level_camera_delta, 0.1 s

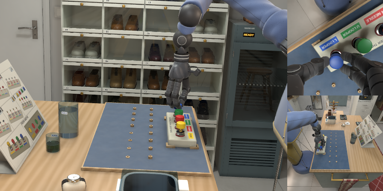R 164 513 1622, 0 100 0, -59 0 -81, 21, tips 0 -22 176, 15 21 177, -15 22 177. Camera 610, 1 29 96, 100 -4 0

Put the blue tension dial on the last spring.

R500501499500549500485t500519493i500487495m500486495
